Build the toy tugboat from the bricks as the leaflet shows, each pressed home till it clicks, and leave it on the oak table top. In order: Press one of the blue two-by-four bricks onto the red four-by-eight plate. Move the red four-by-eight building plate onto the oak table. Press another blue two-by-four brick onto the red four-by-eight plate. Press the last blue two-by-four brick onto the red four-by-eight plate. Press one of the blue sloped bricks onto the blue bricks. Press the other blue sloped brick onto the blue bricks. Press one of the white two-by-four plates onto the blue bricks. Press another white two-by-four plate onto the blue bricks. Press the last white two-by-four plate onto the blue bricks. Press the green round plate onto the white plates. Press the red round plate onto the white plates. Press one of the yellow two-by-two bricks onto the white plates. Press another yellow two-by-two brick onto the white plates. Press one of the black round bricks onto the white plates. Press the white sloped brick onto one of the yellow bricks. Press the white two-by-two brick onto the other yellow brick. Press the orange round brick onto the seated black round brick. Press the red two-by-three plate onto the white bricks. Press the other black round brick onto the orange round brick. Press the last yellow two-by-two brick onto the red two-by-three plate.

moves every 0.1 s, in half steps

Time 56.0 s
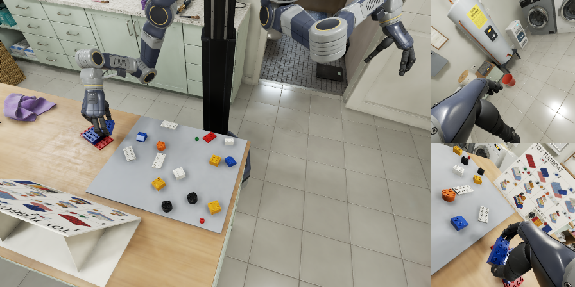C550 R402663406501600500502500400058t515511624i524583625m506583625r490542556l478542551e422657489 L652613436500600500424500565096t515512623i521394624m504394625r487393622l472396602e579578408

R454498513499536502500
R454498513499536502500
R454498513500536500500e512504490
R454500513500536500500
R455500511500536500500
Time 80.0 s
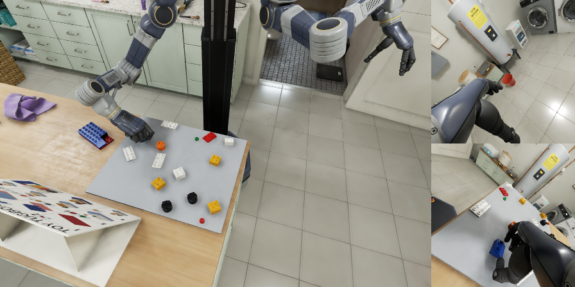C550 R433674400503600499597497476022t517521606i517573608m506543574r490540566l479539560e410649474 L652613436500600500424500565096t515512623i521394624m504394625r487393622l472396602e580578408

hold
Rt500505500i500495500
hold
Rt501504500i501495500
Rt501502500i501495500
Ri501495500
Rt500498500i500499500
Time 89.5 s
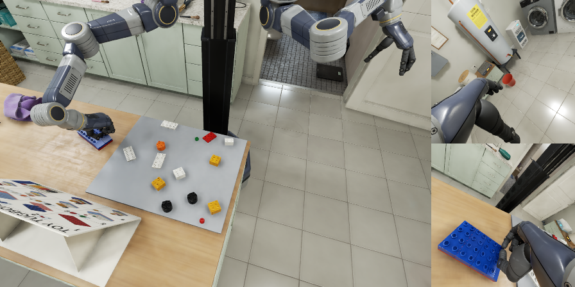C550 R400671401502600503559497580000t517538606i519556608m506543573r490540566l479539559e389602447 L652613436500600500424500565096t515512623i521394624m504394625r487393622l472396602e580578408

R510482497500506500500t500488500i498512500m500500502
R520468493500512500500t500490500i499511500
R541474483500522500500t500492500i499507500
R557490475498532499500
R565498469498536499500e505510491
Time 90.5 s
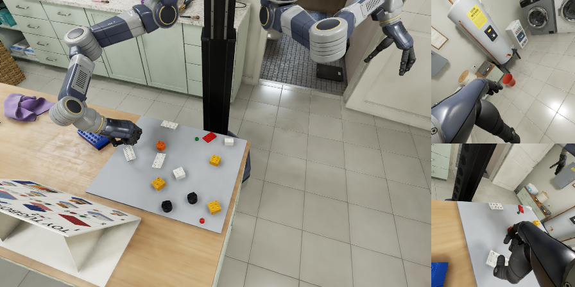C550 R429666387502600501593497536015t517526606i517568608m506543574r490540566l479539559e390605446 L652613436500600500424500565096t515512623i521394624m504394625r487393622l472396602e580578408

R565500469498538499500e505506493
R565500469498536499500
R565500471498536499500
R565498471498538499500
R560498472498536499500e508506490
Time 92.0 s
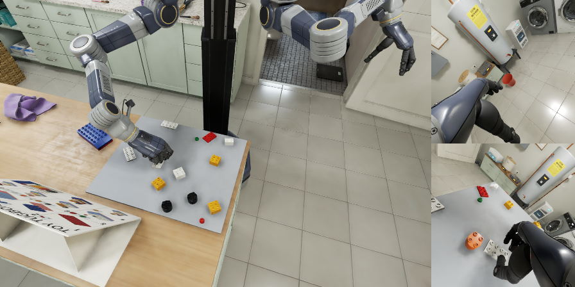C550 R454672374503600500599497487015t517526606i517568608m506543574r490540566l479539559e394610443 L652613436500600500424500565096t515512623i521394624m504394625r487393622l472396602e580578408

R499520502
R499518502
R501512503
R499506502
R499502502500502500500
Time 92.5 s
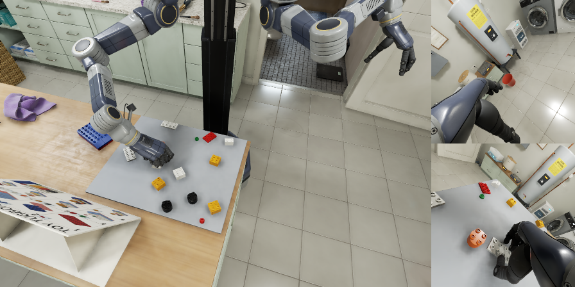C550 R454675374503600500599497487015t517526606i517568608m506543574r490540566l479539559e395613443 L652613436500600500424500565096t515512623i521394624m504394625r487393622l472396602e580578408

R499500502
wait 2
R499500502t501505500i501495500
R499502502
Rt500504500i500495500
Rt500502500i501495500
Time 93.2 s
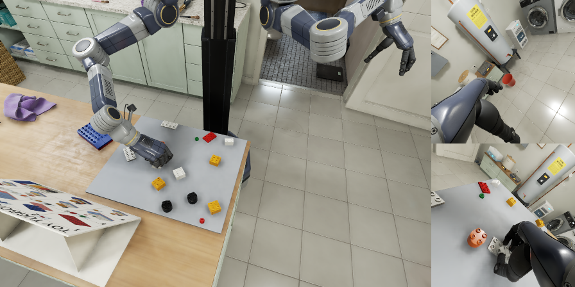C550 R454676374503600500599497486008t518530606i518563608m506543574r490540566l479539559e395613443 L652613436500600500424500565096t515512623i521394624m504394625r487393622l472396602e580578408

R499500502t499499500i500495500
Rt500498500i500499500
R499502502t500501498i500498498m500500499r500500499
Rt500504498i500498498m500500497r500500497l501500497
Rt500502499
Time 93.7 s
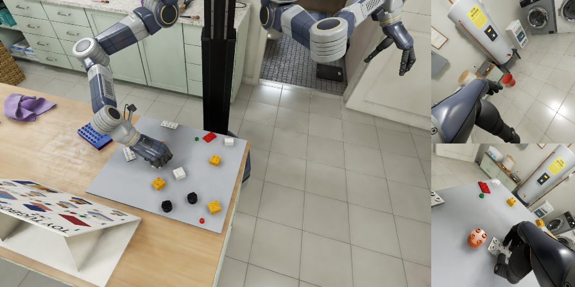C550 R454676374503600500599497486008t518529606i518562607m506543573r490540565l479539558e395613443 L652613436500600500424500565096t515512623i521394624m504394625r487393622l472396602e580578408

R501496503m500500497r500500497
R501480503m500500497r500501498l500501498e498486495
R497464503i501496499m500500497r500501498e492476499
R476458512500504500500m500500497e481476516
R453464523500510500500m500501498r499501498l500500499e473484537
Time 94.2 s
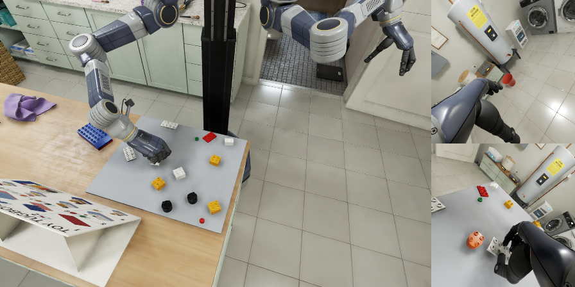C550 R452670375503600500599497485008t518530606i518562608m507543568r491541561l479540555e393609445 L652614436500600500424500565096t515512623i521394624m504394625r487393622l472396602e580578408

R427478534500516500500e466492560
R407492541500518500500e465496574
R399500545501520498500e470500578
R402500544501522498500e476500579
R404500544500522500500t500502499e483500573
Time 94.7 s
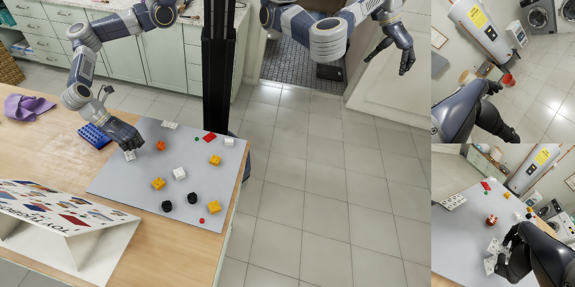C550 R428667385503600499594496467008t518530606i518561608m507544567r490542560l478540554e384608465 L652613436500600500424500565096t515512623i521394624m504394625r487393622l472396602e580578408

R401498546500520500500m500500499e487498572
R401498546502520501500r500500499l500501499e492498565
R402500544501520503500e496498556
R408500540500520500500e498498549
R418500535500518500500e500498539
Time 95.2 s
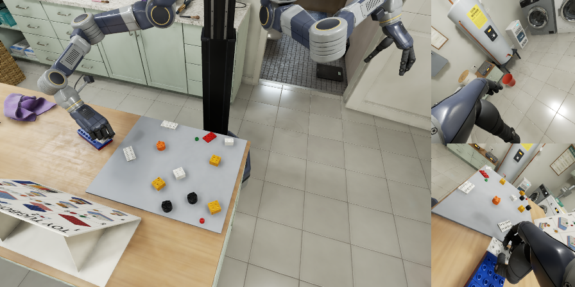C550 R401667396503600498586496449008t518530607i518562608m507544566r490542559l478541553e381608483 L652613436500600500424500565096t515512623i521394624m504394625r487393622l472396602e580578408

R440506528502514501500m500500499e501500526
R461510519502508501500r500501499
R481506510499504502500t500502499i501495498l501500499
R494502504
hold
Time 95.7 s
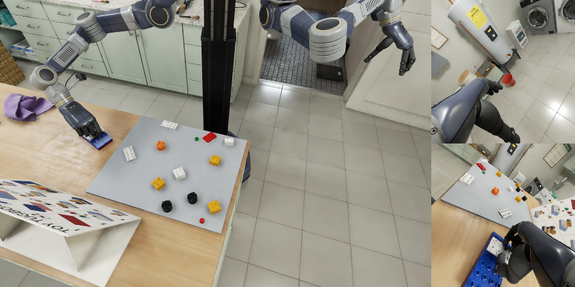C550 R391669401502600498582497443008t518530607i518561608m507544565r490542558l479541553e382608488 L652613436500600500424500565096t515512623i521394624m504394625r487393622l472396602e580578408

Rm500500499
hold
R502500501501502503500
R502502501501504503500
R502502501501504503500
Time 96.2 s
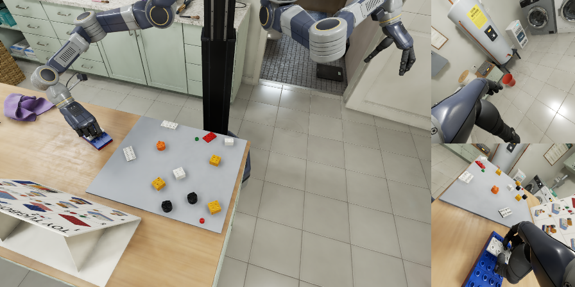C550 R391669401501600499581499441008t518530607i519561608m507544564r490542558l479541553e382608488 L652613436500600500424500565096t515512623i521394624m504394625r487393622l472396602e580578408

hold
R501500503
R501502503
R502504501
hold
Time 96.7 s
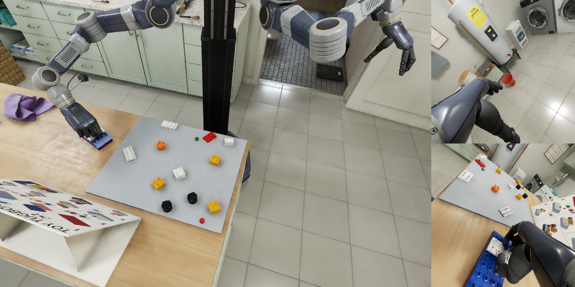C550 R391670401500600499581499441008t518530607i519561608m507544564r490542558l479541553e382608488 L652613436500600500424500565096t515512623i521394624m504394625r487393622l472396602e580578408

R501502503
R499504502
R499510502
R501516503
R501522503
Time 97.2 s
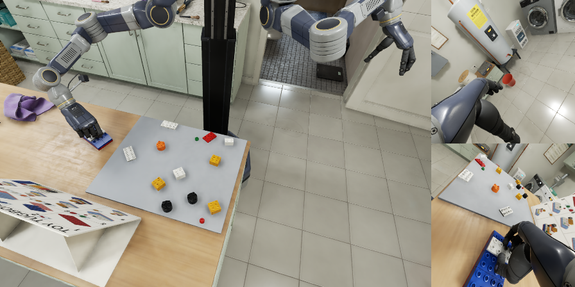C550 R391671401500600499581499441008t518530606i519562608m507544564r490542558l479541553e382609488 L653613436500600499424500565096t515512623i521394624m504394625r487393622l472396602e579578408

R499528502
R500530500
R501532503
R501534503
R501530503
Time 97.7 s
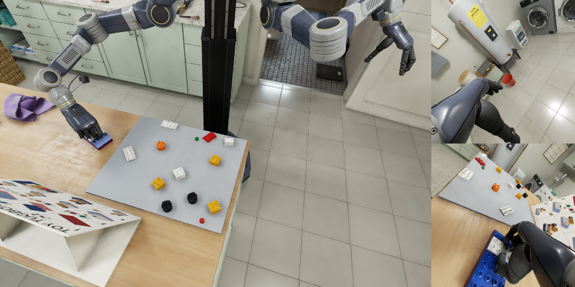C550 R391672401500600498580499441008t518530605i519563607m507544564r490542558l479541553e382610487 L653614436500600499424500565096t515512623i521394624m504394625r487393622l472396602e579578408

R502516501e501502498
R502504501e498494499
R501502503e499496502
hold
hold
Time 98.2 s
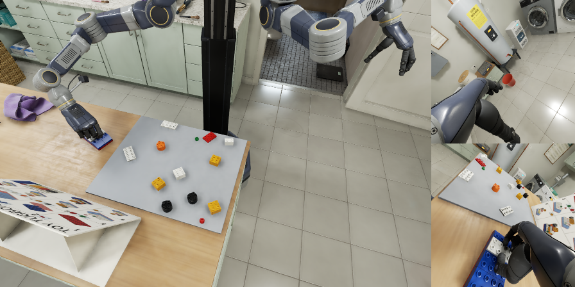C550 R391671400500600499581499441008t518530607i519562608m507544564r490542558l479541553e382609487 L652613436500600500424500565096t515512623i521394624m504394625r487393622l472396602e579578408

hold
R499502502i500496499
R499500502t500501500i500499500
R499498502t500499500i500501500
Rt500497500i500502500
R501498503t500496501i500504500
R502492501t500495500i500505500
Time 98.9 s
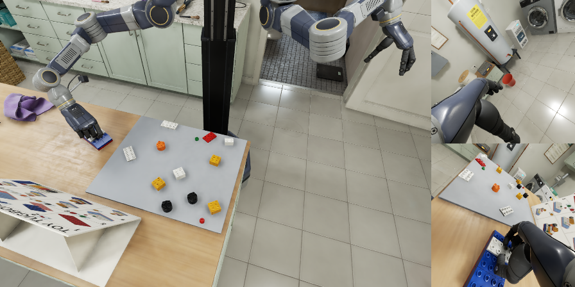C550 R391671401500600499581499441012t518527607i518564608m507544564r490542558l479541553e382609488 L652613436500600500424500565096t515512623i521394624m504394625r487393622l472396602e580578408

R507476498498496499500t500498500m500500502r500500502l500500502
R512462496498490499500i499503500m500499505r500499504l500499502
R523470492500480500500t499501499m500500506r500499504
R532486484501470498500m500500506r500499504l500500502e496488455
R538496480501464498500m500500505r500498503l500500502
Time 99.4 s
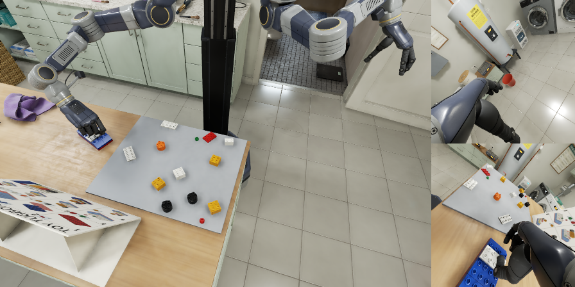C550 R395665398501600499588498453015t517526606i517568608m507544571r490541562l478540555e381606483 L652613436500600499424500565096t515512623i521394624m504394625r487393622l472396602e580578408

R539498481500464500500r500499503
R541498482500464500500r500500502l500500502
R539500481500464500500
R539500481500464500500r500500501l500500502e508492441
R539498481500464500500
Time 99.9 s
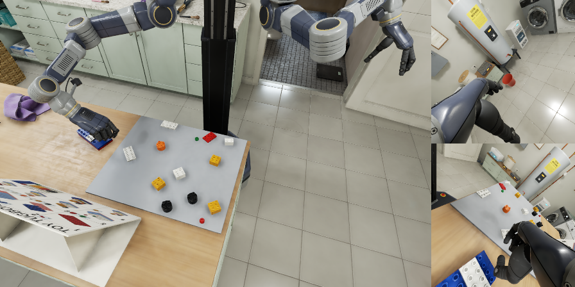C550 R406665392502600499599498487015t517526606i517568608m507543574r490540566l478540558e382605468 L652613436500600500424500565096t515512623i521394624m504394625r487393622l472396602e580578408

R539498481500464500500
R539500481500464500500l501499501
R539500483501464498500
R539498483501464498500
R539498481500464500500e526490437
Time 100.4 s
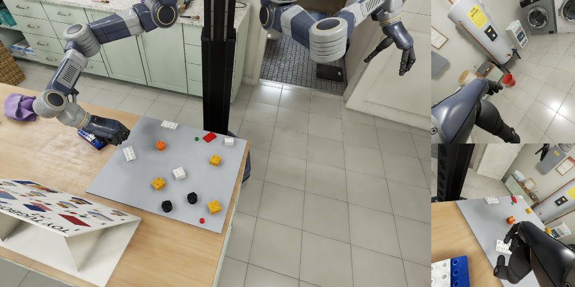C550 R417665387503600501598497521015t517526606i517568608m507543574r490540566l479539559e388605452 L652613436500600500424500565096t515512623i521394624m504394625r487393622l472396602e580578408

R539500481500464500500e529488441
R536502484500466500500
R531506486500472500500
R521518491500480500500
R512530496500488500500
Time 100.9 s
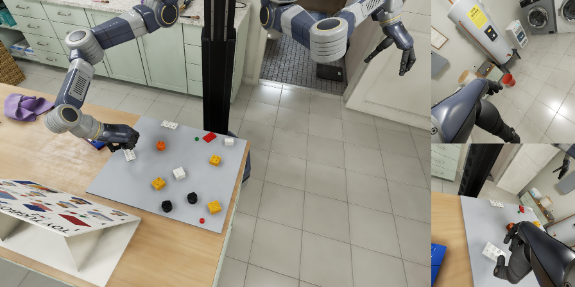C550 R426667382503600502588497548015t517526606i517568608m507543574r490540566l479539559e395604439 L652613436500600500424500565096t515512623i521394624m504394625r487393622l472396602e580578408

R504522500
R502508501
hold
hold
R501508503
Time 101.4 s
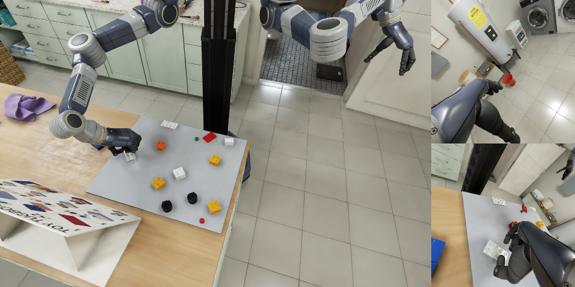C550 R427670382503600502587497550015t517526606i517568608m507543574r490540566l479539559e396606438 L652613436500600500424500565096t515512623i521394624m504394625r487393622l472396602e580578408

R501516503
R499520502
R499518502
R501512503
R499506502
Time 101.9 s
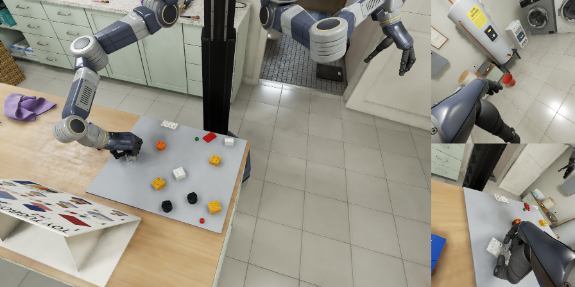C550 R427675382503600502587497550015t517526606i517568608m507543574r490540566l479539559e397608438 L652613436500600500424500565096t515512623i521394624m504394625r487393622l472396602e580578408

R499502502
hold
hold
R501500503t500505500i500495500
R501502503
R499502502t501504500i501495500
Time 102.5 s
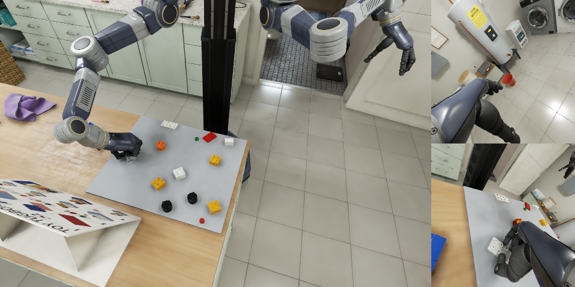C550 R427676382503600502587497550009t517530606i518564608m507543574r490540566l479539559e398609438 L652613436500600500424500565096t515512623i521394624m504394625r487393622l472396602e580578408

Ri501494500
Rt500496500
Rt500498499i500499499
R499502502t500502498i500499498m500500498r500500498l500500499
Rt500505499i500497498m500500497r500500497l500500497
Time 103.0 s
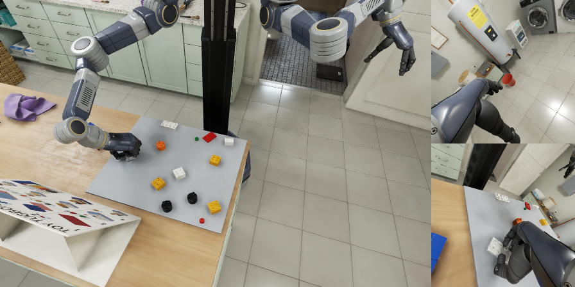C550 R427676382503600502587497550009t517529606i518561607m507544573r490540565l479539559e398609437 L652613436500600500424500565096t515512623i521394624m504394625r487393622l472396602e580578408

Rt500503500i500498500m500500497
R501496503t500501500m500500497r500500497l500500497
R501480503m500500497r500501498l500501498e496484499
R499462502500502500500i501496498r500501498
R488454508500508500500
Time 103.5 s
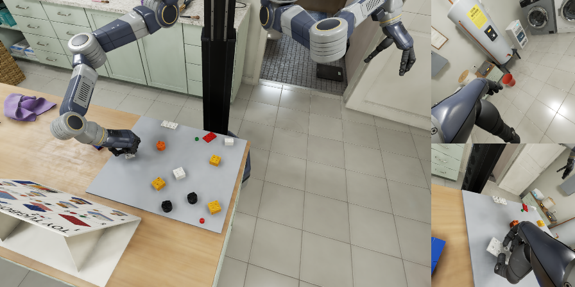C550 R426671382503600502587497549008t517530607i518561608m507544568r490541561l478540555e397606438 L652613436500600500424500565096t515512623i521394624m504394625r487393622l472396602e580578408

R476458517500518500500
R463472524500528500500
R454490530500534500500
R452500531500538500500e469502559
R452500529501538498500e473500558
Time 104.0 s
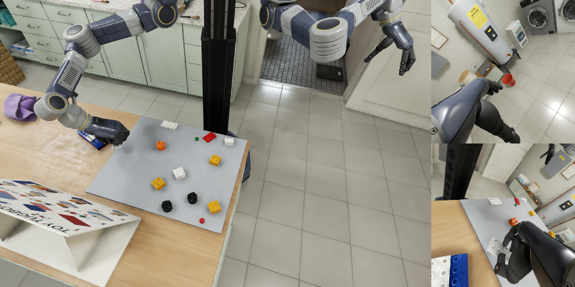C550 R415666388503600501598497521008t518529607i518561608m507544568r490541561l478540555e388605452 L652613436500600500424500565096t515512623i521394624m504394625r487393622l472396602e580578408

R452498531501536498500e477502560
R452500531500536500500e481506566
R452500531500538500500e484504564
R452498531500538500500
R452498531500538500500
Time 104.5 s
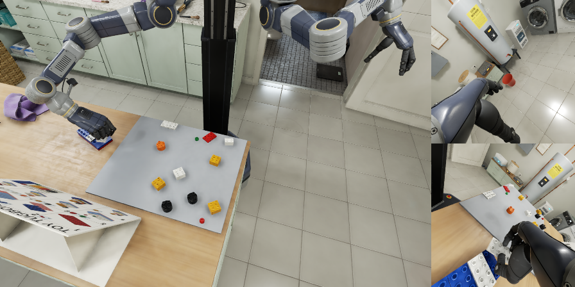C550 R401666396503600500599497485008t518529607i518561608m507544568r490541561l478540555e382606469 L652613436500600500424500565096t515512623i521394624m504394625r487393622l472396602e580578408

R452500529500538500500
R451500528500536500500
R452498529499536502500e498498555
R455498528499536502500e500498551
R460498527498532499500e502500546
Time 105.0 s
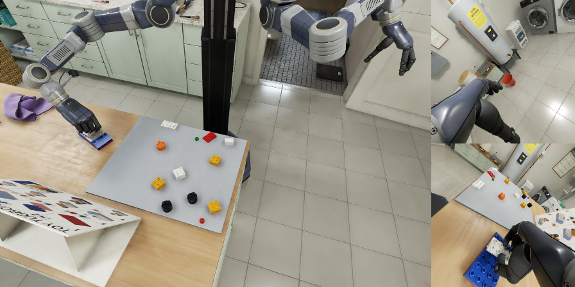C550 R388666403503600499588497452008t518529607i518561608m507544568r490541561l478540555e381607485 L652613436500600500424500565096t515512623i521394624m504394625r487393622l472396602e580578408

R471504521498524499500
R480508514500516500500
R491506507
hold
hold
hold
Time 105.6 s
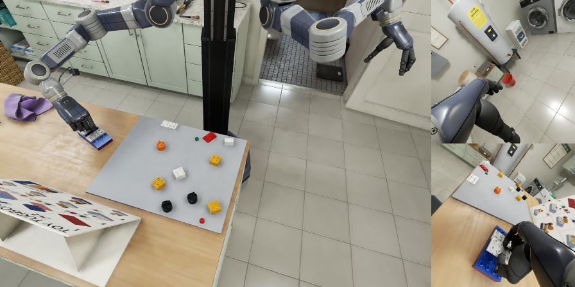C550 R384667406503600498582496443008t518529607i518561608m507544568r490541561l478540555e382607491 L652613436500600500424500565096t515512623i521394624m504394625r487393622l472396602e579578408

R502502501503504503500
R503504499504506506500
R502506501
R502506501500502500500t500502499i500497499
R502506501
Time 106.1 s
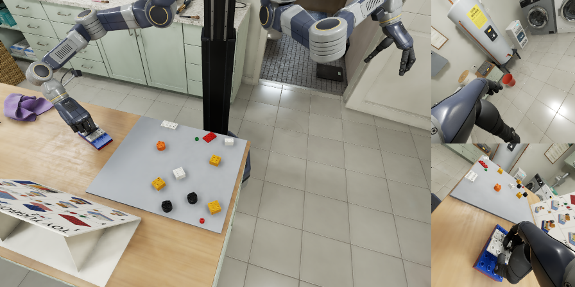C550 R384669406501600500581499441008t518529607i518561608m507544568r490541561l478540555e382607491 L652613436500600500424500565096t515512623i521394624m504394625r487393622l472396602e579578408

R502506501
R502504501
R502502501
R502502501
R501502503
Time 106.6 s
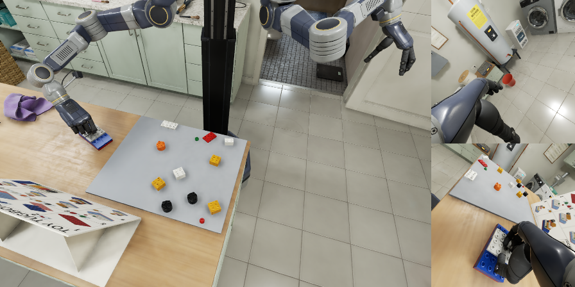C550 R385670405501600500581499441008t518530607i518562608m507544568r490541561l478540555e382608490 L652613436500600500424500565096t515512623i521394624m504394625r487393622l472396602e579578408

R501502503
R501504503
R501510503
R501516503
R501520503
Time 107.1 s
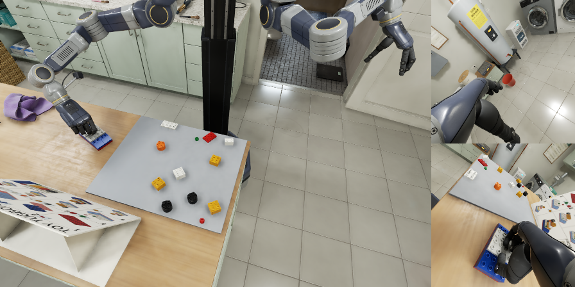C550 R385671405501600499580499440008t518530606i518562607m507544568r490541561l478540555e382609490 L653613436500600499424500565096t515512623i521394624m504394625r487393622l472396602e579578408

R501524503t500502499m500500499r500501499l501500499
Rm500501498r500501498
Rt500503499i501495499l500500498
R501512503m500501498r499501498l500501498
R501506503m500500498
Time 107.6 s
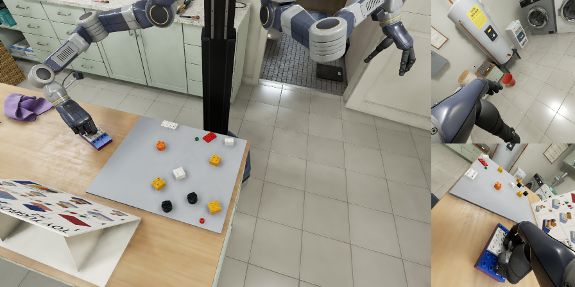C550 R384671405501600500580499441008t518530606i518562607m507545566r490542559l479541553e382609490 L652614436500600500424500565096t515512623i521394624m504394625r487393622l472396602e579578408

Re498494499
R501506503
hold
hold
R501502503t500502499i500496499r500500499
R499498504t500501500i500499500
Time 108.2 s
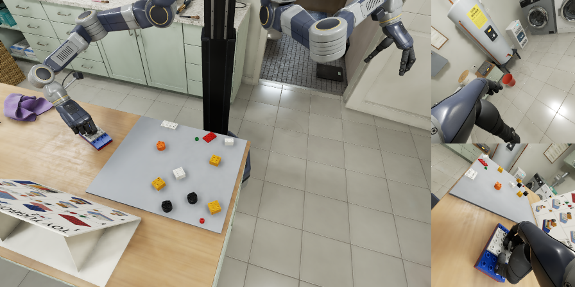C550 R385671405501600500580499441008t518530607i518562608m507544565r490542558l479541552e382608490 L652613436500600500424500565096t515512623i521394624m504394625r487393622l472396602e579578408

Rt500499500i500501500r500500501
R499498504t500497501i500502500r500500501
R499496504i500502500
R499492504t500499500i500502500
R499488502t500500499
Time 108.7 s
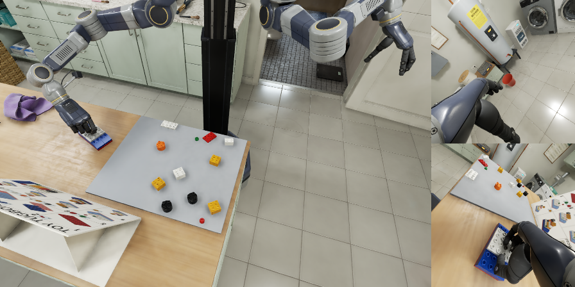C550 R384670406501600500580499441012t518528607i518565608m507544565r490542559l479541552e382608490 L652613436500600500424500565096t515512623i521394624m504394625r487393622l472396602e580578408

R501484503
R501488503i500501500m500499504r500500502l500499502
Rm500500506r500498503l500498503
Rm500500506r500498504l500499502
Rm500500505r500498504l500500502
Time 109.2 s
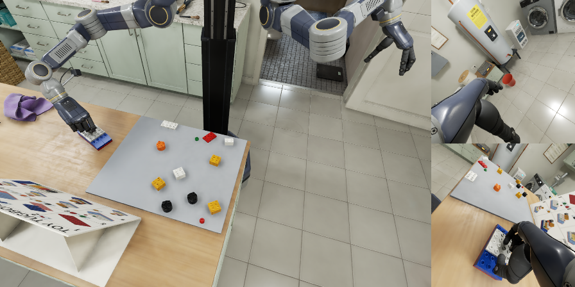C550 R384668406501600500581499441012t518528606i518566608m507544571r490540562l478540555e382607491 L652613436500600500424500565096t515512623i521394624m504394625r487393622l472396602e579578408

Rt500504500i500496500m499500504r500500505l501499505
R502500501t500505500i500495500
R503500499498502499500i500495500
R503500499i501495500
R502502501498504499500t500501500i501495500
